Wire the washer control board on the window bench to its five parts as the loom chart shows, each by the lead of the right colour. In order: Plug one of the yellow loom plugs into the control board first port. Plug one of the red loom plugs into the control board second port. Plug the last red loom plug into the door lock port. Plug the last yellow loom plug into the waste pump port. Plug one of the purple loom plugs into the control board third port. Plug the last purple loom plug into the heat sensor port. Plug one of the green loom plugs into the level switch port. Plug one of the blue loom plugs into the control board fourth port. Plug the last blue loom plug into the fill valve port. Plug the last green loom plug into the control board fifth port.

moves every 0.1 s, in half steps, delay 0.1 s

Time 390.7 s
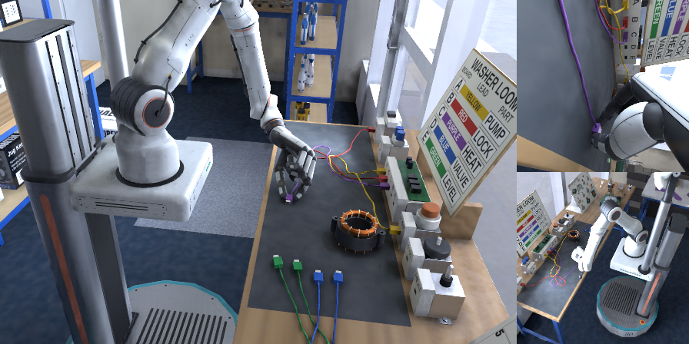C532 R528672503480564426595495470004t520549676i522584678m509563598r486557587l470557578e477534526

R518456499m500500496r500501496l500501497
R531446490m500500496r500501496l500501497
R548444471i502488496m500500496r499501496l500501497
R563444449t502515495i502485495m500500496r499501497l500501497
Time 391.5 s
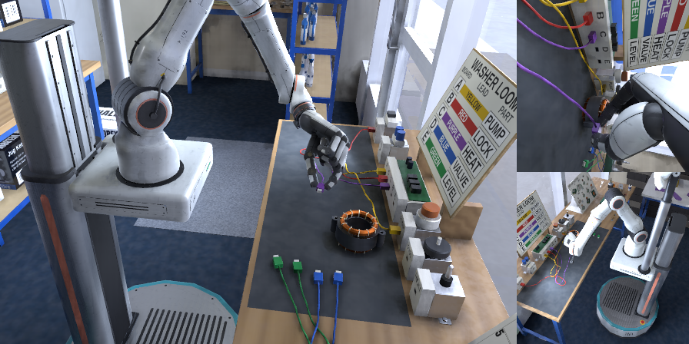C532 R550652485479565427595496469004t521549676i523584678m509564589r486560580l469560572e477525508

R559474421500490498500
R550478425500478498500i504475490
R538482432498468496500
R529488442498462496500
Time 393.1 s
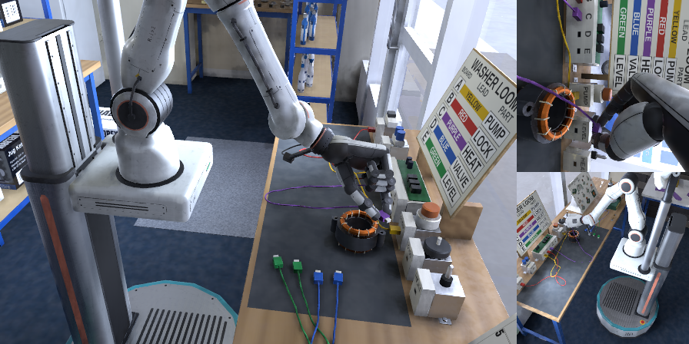C532 R574644445540564435587495549003t520549676i522584678m509564589r486561580l469560572e462515479

R501500476500482498500
R501500476500480498500
R501498476502480500500
R502498470502478500500
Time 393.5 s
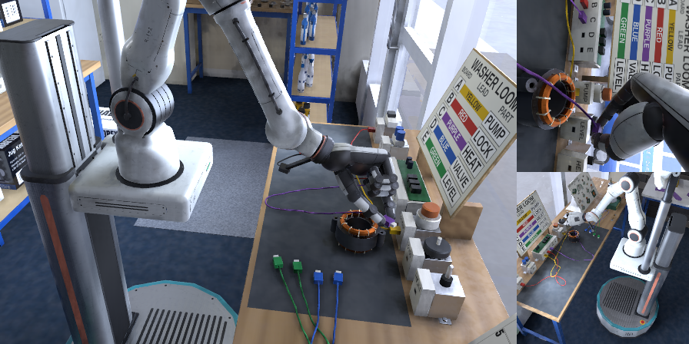C532 R575644441549564441579495561003t520549676i522584678m509564589r486561580l469560572e463516474

R502500464500474500500
R502502460500470500500
R500502456502468500500
R499502450502464500500
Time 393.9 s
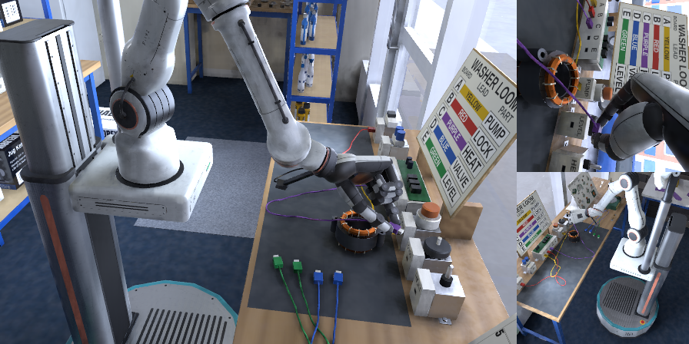C532 R576644433561564453564495577003t520549676i522584678m509564589r486561580l469560572e465518466

R497504448500462500500
R493508446500462500500
R489510441502462500500
R483514439502462502500
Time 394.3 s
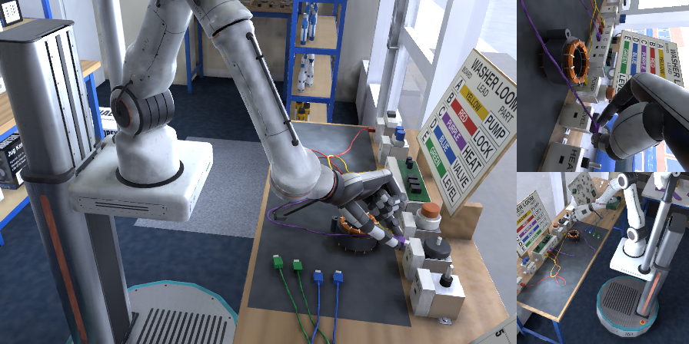C532 R575646422572564473539495592003t520549676i522584678m509564589r486561580l469560572e469524452

R477520439500462502500
R477526441500466500500
R483532449500476500500
R494534462500486500500
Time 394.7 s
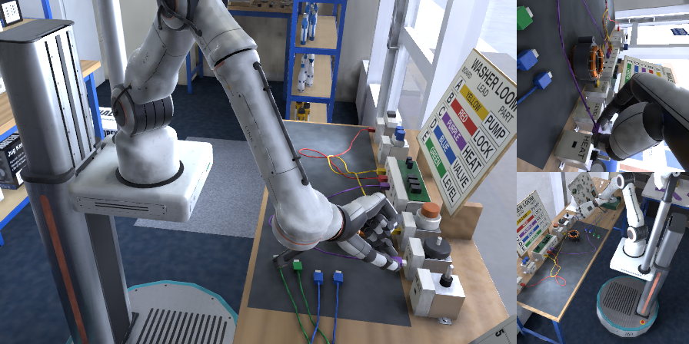C532 R570652410576564491516495599003t520549676i522584678m509564589r486561580l469560572e473534438

R509528478
R519518491t504522492i504479492
R512506499498500500500t504519494i503482494r500500499
Rt503511497i502489497m500500499l500500499
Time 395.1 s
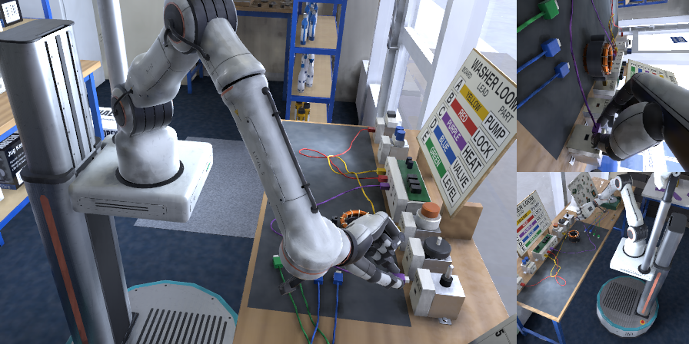C532 R573656407576565494513495599004t521549676i523584678m509564589r486561580l469560572e476539434

R498496502t502511497
hold
Ri501488496l501500501
hold
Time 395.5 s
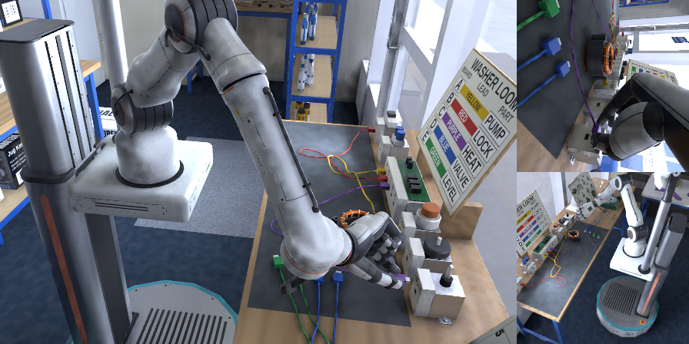C532 R573656407576564493513495599004t521549676i523585678m509564588r486561579l468560572e476539434

R498498504
hold
hold
hold
R500506502
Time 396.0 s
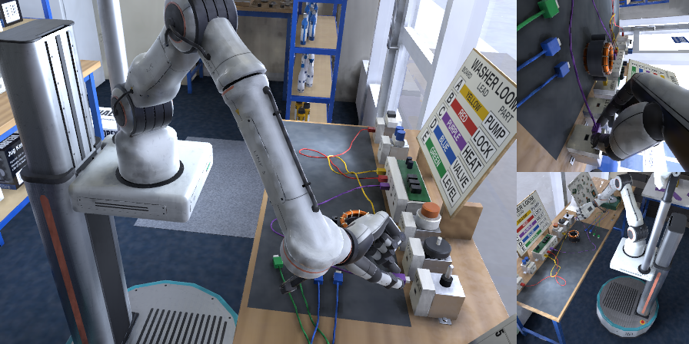C532 R573656407576564493513495599004t521548676i522584678m509564588r486561579l469560572e476539434

R502516502500498500500
R504522500
R504522500500498500500
R506522500
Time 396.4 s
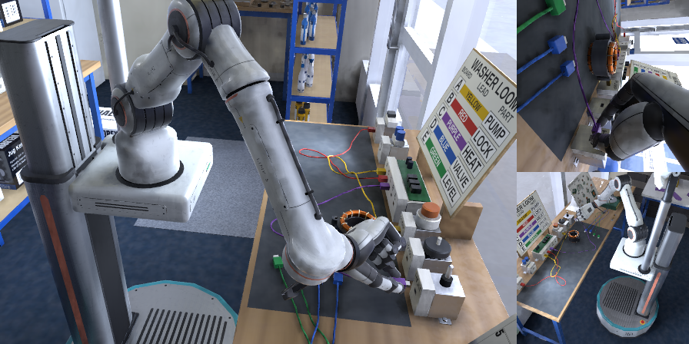C532 R574661407576565494512495599004t521548676i522584678m509564588r486561579l469560572e478542432

R506516500498498500500
R506510500
R508502500
R508498500
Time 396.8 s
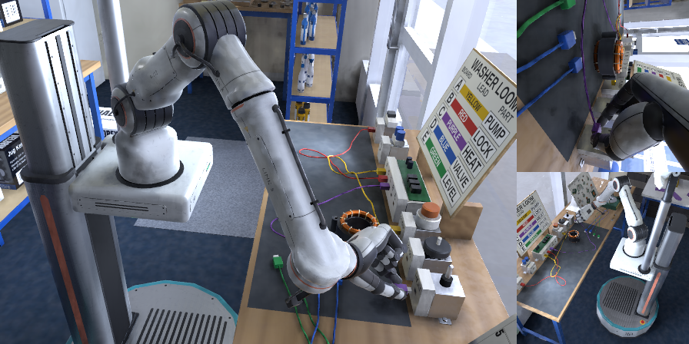C532 R576664407576565495511496599004t521548676i522584678m509564588r486561579l469560572e480545431

R506498500
R506498500
R506498500t500512497m500500501
R508498500
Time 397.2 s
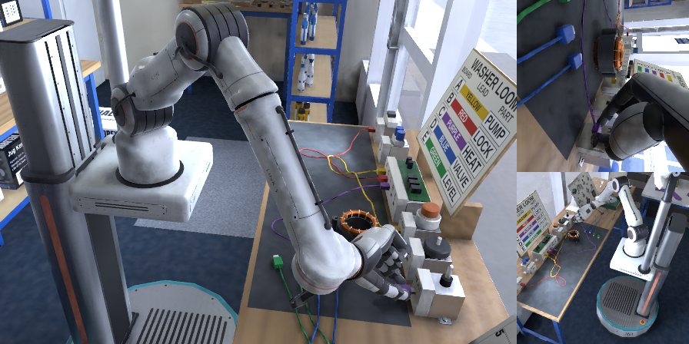C532 R577664407576565495511496599004t521548677i522584678m509564588r486561579l469560572e481546431

R508498500
R506496500t500513496i502487496
Rt501516495i503484495
R504498500t501519494i503482494
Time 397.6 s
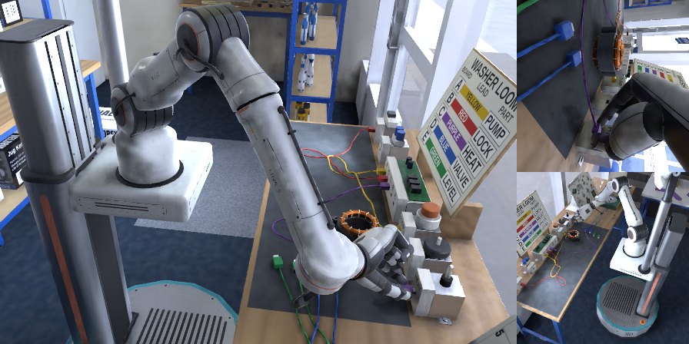C532 R578664407576565495511496599004t521549676i523584678m509564589r486561579l469560572e481546431

Rt501521493i503479492
Rt502525491i504475490
R506500500t502526491i505474490
R510500499500500498500
